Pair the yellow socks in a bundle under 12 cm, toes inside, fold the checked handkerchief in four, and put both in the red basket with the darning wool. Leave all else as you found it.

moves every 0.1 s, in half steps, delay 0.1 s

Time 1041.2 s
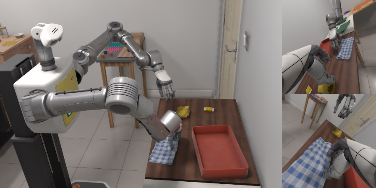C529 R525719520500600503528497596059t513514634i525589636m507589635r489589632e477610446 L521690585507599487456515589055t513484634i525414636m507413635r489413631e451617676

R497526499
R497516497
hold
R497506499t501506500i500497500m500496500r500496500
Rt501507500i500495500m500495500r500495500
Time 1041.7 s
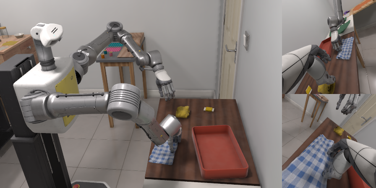C529 R525724520501600502528498596058t513514634i525589636m507589635r489589632e478614445 L521690585507599487457515589055t513484634i525414636m507413635r489413631e451617676

Rm500495500r500495500
Rt501506500i500494500m500495500r500495500
Ri500494500m500495500r500495500
Ri500494500m500495500r500494500
Ri500494500m500495500r500494500
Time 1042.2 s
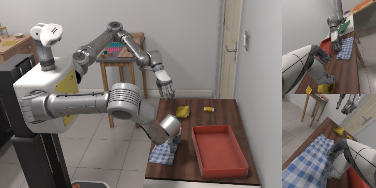C529 R525724520501600502528498596048t513516634i525580636m507580635r489581632e478614446 L521690585507599487457515589055t513484634i525414636m507413635r489413631e451617676

Ri500494500m500495500r500494500
Rt501506500i500493500m500495500r500494500
Ri500493500m500495500r500494500
Rt501507500i500493500m500495500r500494500
Rt501508500i499493500m500495500r500494500
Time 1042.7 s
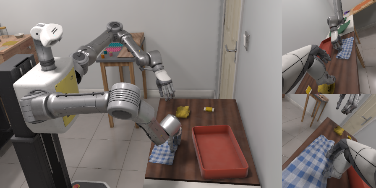C529 R525724520501600502528498596039t513517635i525571636m507573635r489572632e478614446 L521690585507599487457515589055t513484634i525414636m507413635r489413631e451617676

Rt501508500i499493500m500495500r500494500
Rt501509500i500493500m500495500r500494500
Rt502509499i500493499m500495499r500494500
Rt502510499i500492499m500494500r500494499
Rt502509499i500493499m500495500r500494499
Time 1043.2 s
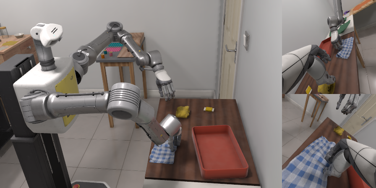C529 R525724520501600502528498596024t514523635i525560636m507565635r489563632e478614446 L521690585507599487457515589055t513484634i525414636m507413635r489413631e451617676

Rt501507500i500495500m500495500r500494500
Rt501507500i500495499m500495500
Rt501507500m500495500r500495500
Rt501508500m500495500r500496500
Rt501508500m500495500
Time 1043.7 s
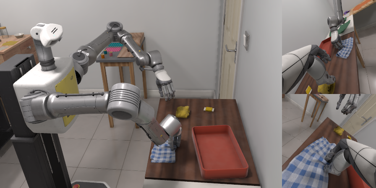C529 R525724520501600502528498596007t515531635i525552635m507557635r489554632e478614445 L521690585507599487457515589055t513484634i525414636m507413635r489413631e451617676

Rt501508500m500495500
Rt501508500
R497506499t501508498i499500500m500498499
Rt502516495i498495498m499495498
Rt503523492i497490496m499493496
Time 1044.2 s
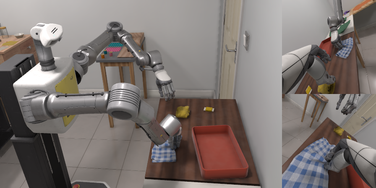C529 R525724520501600502528498596000t516537636i525552635m507552636r489551632e478614445 L521690585507599487457515589055t513484634i525414636m507413635r489413631e451617676

Rt503524491i497488495
Rt503524491i497489495
Rt503524491
Rt503524491
Rt503523491
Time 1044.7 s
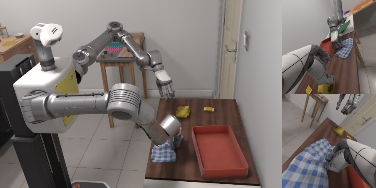C529 R525724520501600502528497596000t516538635i524552635m506552636r489551632e478614445 L521690585507599487457515589055t513484634i525414636m507413635r489413631e451617676

Rt503523491
Rt503523491
R497496499t503523491
R497480499t503523491
R497450499t503523491
R497418499t503523492
R497398499t503523492
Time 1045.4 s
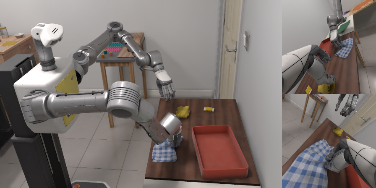C529 R525720520501600503528497596000t517539635i524552635m506552636r489551632e478611445 L521690585506599487456514589055t513484634i525414636m507413635r489413631e451617676

R496392499t503523491
R497392497t503523491
R497394497t502523491
R499408498t502523491
R497432499t502523491
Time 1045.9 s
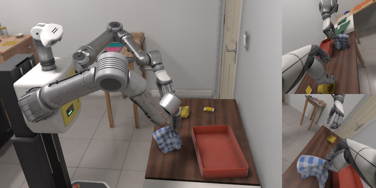C529 R525693520502600503528497596000t517539635i524552635m506552636r489551632e470586450 L521690585507599487457515589055t513484634i525414636m507413635r489413631e451617676

R497460499t502523491
R497482499t502523491
Rt502523491
Rt502523491
Rt502523491
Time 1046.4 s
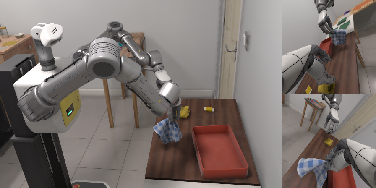C529 R525684520501600503528497596000t517539635i524552635m506552636r489551632e466578453 L521690585507599487456515589055t513484634i525414636m507413635r489413631e451617676

Rt502523491
Rt502523491
R497498497t502523491
Rt502523491
Rt502523491
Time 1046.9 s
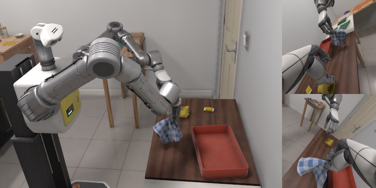C529 R525684520501600503528497596000t517539635i524552635m506552636r489551632e466578453 L521690585507599487457515589055t513484634i525414636m507413635r489413631e451617676

Rt502523491
Rt502523491
Rt502523491
Rt502523491
Rt502523491
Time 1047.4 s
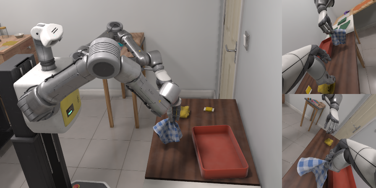C529 R525684520501600503528497596000t517539635i524552635m506552636r489551632e466578453 L521690585507599487457515589055t513484634i525414636m507413635r489413631e451617676

Rt502523491
Rt502523491
R498500501t502523491 L500500500t500502500i500499500m500499500r500499500
R498498507500498500500t502523491 L508500504503506501500t500503500i500498500m500498500r500498500
R502498518500494500500t502523491 L520500508504512501500i500498500r500498500
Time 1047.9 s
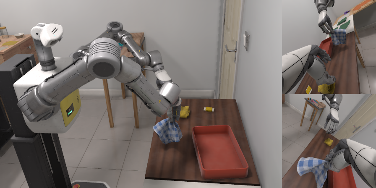C529 R525684520501600503528497596000t517539635i524552635m506552636r489551632e466578453 L521690585506599487457514589056t513485634i525413636m507413635r489413631e451617676

R506496534498490501500t502523491 L537496514506522500500
R507496544498488501500t502523491 L550496520506530500500r500499500
R508496550498488501500t502523491 L554496521507534502500
R508496550500488500500t502523491e521520541 L554498521507534502500
R510496550499488498500t502523491e520526533 L556496520509534501500
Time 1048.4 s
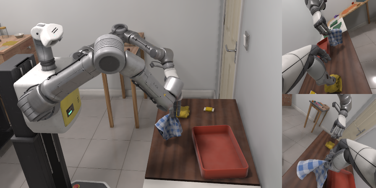C529 R527683530500600501519499598000t517539635i524552635m506552636r489551632e468579463 L533690590503600491478509597060t512487634i525412636m507412635r489411631e459620671

R510496550500488500500t502523491e522530532 L556496520509534501500
R508496550500486500500t502523491e521530535 L554496521509534501500
R506494547500488500500t502523491e520528531 L550496520508532499500
R503496533500492500500t502523491e514524522 L536498517506524500500
R501496521500494500500t502523491e512520515 L522498509504514501500
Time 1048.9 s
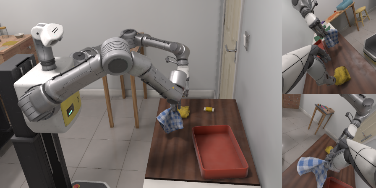C529 R530683543500600500509500600000t517539635i524552635m506552636r489551632e473584472 L547690596500600496507504600060t512487634i525412636m507412635r489411631e473626661

Rt502523491e507514508
Rt502523491 L500496500502502499500
Rt502523491 L497498499
Rt502523491
Rt502523491
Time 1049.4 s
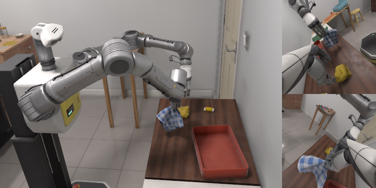C529 R530682545500600500507500600000t517539635i524552635m506552636r489551632e474586473 L549690597500600498512502599060t512487634i525412636m507412635r489411631e477627658

Rt502523491
R499498498t502523491
Rt502523491
R499498496t502523491
Rt502523491
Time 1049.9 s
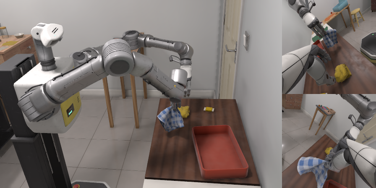C529 R530682545500600500507500600000t517539635i524552635m506552636r489551632e474586473 L549690597500600498512502599060t512487634i525412636m507412635r489411631e477627658

Rt502523491
Rt502523491
Rt502523491 B502501500
Rt502523491 B509506500
Rt502523491 B519514500
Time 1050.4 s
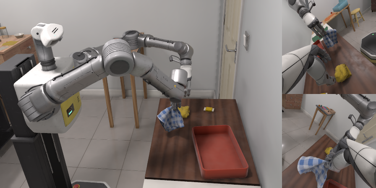C529 R531682545500600500507500600000t517539635i524552635m506552636r489551632e474586473 L549690597500600498512502599060t512487634i525412636m507412635r489411631e477627658

R503502501t502523491 B530522499
Rt502523491 B539528499
Rt502523491 B545532499
Rt502523491 B547534499
Rt502523491 B547534499
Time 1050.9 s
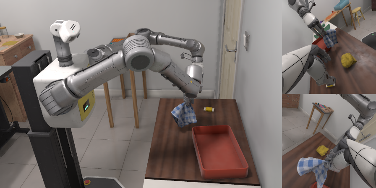C529 R551683555500600500507500600000t517539635i524552635m506552636r489551632e491586482 L569691607500600498512502599060t512487634i525412636m507412635r489411631e495627666

Rt502523491 B543531499
Rt502523491 B537526499
Rt502523491 B528520499
Rt502523491 B518513499
Rt502523491
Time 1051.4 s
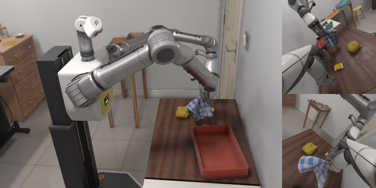C529 R572683565500600500507500600000t517539635i524552635m506552636r489551632e513585492 L591691616500600498512502599060t512487634i525412636m507412635r489411631e517627677

Rt502523491
Rt502523491
Rt502523491
Rt502523491
Rt502523491
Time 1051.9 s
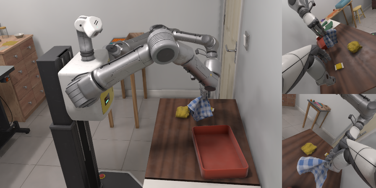C529 R572682565500600500507500600000t517539635i524552635m506552636r489551632e515586493 L590690616500600498513502599060t512487634i525412636m507412635r489411631e519627678

Rt502523491
Rt502523491 L495494498
Rt502523491
Rt502523491
Rt502523491
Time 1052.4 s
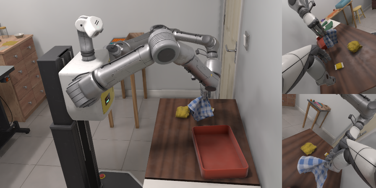C529 R572682565500600500507500600000t517539635i524552635m506552636r489551632e515586494 L591690617500600498512502599060t512487634i525412636m507412635r489411631e519627678

Rt502523491
Rt502523491
Rt502523491
Rt502523491
Rt502523491
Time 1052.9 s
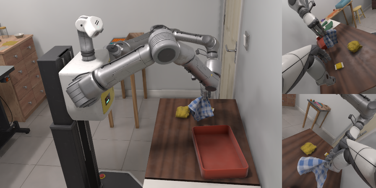C529 R572682565500600500507500600000t517539635i524552635m506552636r489551632e515586494 L591690617500600498512502599060t512487634i525412636m507412635r489411631e519627678

Rt502523491
Rt502523491
Rt502523491
Rt502523491
R494500489500498500500t502523491 L496500495t500499500r500501500
R489506476500492500500t502523491e508518476 L497506491500502500500
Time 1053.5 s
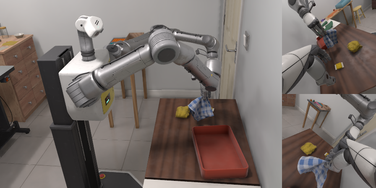C529 R572682565500600500507500600000t517539635i524552635m506552636r489551632e515586494 L591690617500600498512502599060t512487634i525412636m507412635r489411631e519627678

R487518454502488499500t502523491e514538444 L495514485500506500500
R491530429504484501500t502523491e514554421 L495518481500508500500
R498540413511486500500t502523491e511562413 L495522481500508500500
R507546413515492501500t502523491 L495522481502506499500
R512548417520498501500t502523491 L495522481502506499500
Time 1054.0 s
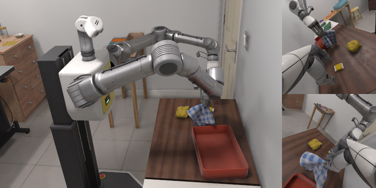C529 R571688552500600504497496600000t517539635i524552635m506552636r489551632e517594478 L590694613500600498517502598059t512486634i525412636m507412635r489412631e521629676

R518548419520500501500t502523491 L495520481500508500500
R519550419522500501500t502523491 L495520481500508500500
R520550420522500501500t502523491 L494520479500508500500
R518548421522500501500t502523491 L495520481500508500500
R519544423523500500500t502523491 L495520481500508500500
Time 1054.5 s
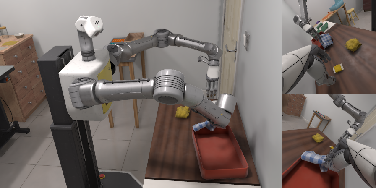C529 R575701532499598521496479598000t517539635i524552635m506552636r489551632e516613459 L590700609499600498523502597059t512486634i525412636m507412635r489412631e524633673

R518542426524500502500t502523491 L495522481500506500500
R516544428524500502500t502523491 L495522481499506498500
R514540438520500501500t502523491 L495522481499508498500
R510536452515500499500t502523491 L495520481500508500500
R509532461513500500500t502523491 L496518482500506500500
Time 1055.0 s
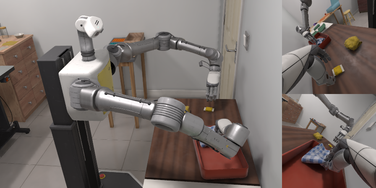C529 R580712515498591541496459591000t517539635i524552635m506552636r489551632e514634450 L589706604500600498530502595059t512486634i525412636m507412635r489412631e526637670

R507532466511500500500t502523491 L495516485500506500500
R506528468509500501500t502523491 L496510489
R505524473506500500500t502523491
R503518480506500498500t502523491 L497500499
Rt502523491
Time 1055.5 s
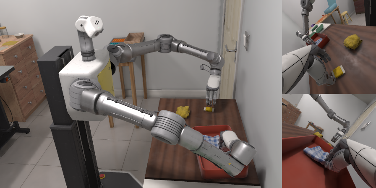C529 R583720506498587549496451587000t517539635i524552635m506552636r489551632e514647451 L589710601499600498534502594059t512486634i525412636m507412635r489412631e528640667

Rt502523491
Rt502522491
Rt502523491 L497498499
Rt502523491 Le505496492
Rt502523491
